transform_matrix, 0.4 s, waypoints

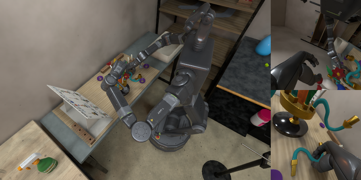R 464 -69 879, 1 1 -100, 91 40 2, 8, tips 14 33 125, 25 56 126, 6 58 125, -10 40 60, -21 40 55. L 407 160 1191, 36 -62 -69, 30 78 -55, 29, tips 15 -25 125, 24 -69 126, 7 -69 125, -10 -40 66, -21 -39 60. Base. Camera 37 752 1876, 26 -54 -80, -92 -38 -4
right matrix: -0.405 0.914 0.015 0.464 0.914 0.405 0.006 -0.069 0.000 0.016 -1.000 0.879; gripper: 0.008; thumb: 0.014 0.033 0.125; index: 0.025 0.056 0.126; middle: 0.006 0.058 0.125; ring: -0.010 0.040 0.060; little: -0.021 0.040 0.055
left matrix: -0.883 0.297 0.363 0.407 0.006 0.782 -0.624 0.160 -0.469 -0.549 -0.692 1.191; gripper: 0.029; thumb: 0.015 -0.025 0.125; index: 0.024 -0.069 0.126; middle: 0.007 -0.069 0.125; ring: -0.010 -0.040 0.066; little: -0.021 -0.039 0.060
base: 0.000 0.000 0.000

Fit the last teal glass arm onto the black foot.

right matrix: -0.405 0.914 0.015 0.464 0.914 0.405 0.006 -0.069 -0.001 0.016 -1.000 0.895; gripper: 0.000; thumb: 0.018 0.061 0.113; index: 0.021 0.042 0.120; middle: 0.005 0.048 0.120; ring: -0.010 0.041 0.057; little: -0.021 0.041 0.052
left matrix: -0.918 0.276 0.286 0.411 0.004 0.725 -0.688 0.134 -0.398 -0.630 -0.667 1.212; gripper: 0.028; thumb: 0.015 -0.026 0.125; index: 0.024 -0.068 0.126; middle: 0.007 -0.070 0.125; little: -0.021 -0.039 0.059
